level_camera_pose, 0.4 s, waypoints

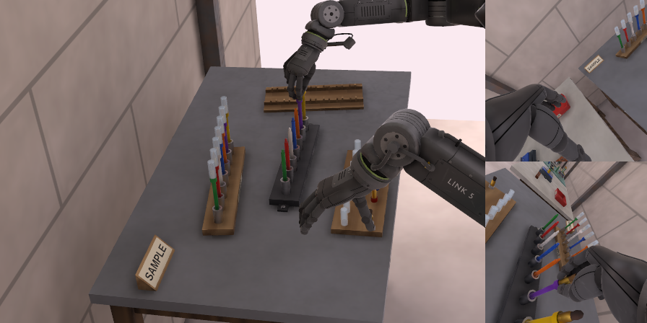R 54 982 1728, -16 99 -3, -62 -12 -77, 4, tips 10 34 104, 20 50 106, 5 52 106, -9 36 47, -19 35 43. L 80 812 1006, 0 100 0, 97 0 -22, 81, tips 13 10 103, 18 -89 104, 3 -90 105, -11 -90 102, -24 -88 86. Base. Camera 1929, -5 56 83, 100 9 0
R513745682484599497438488423004t500500500i500500500m500500500r500500500l500500500 L520703502500600500597500478081t500500500i500500500m500500500r500500500l500500500 B500500500

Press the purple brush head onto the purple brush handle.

R513746682485599497438488423024t502486500i500511500m500509499r500499504l500500501
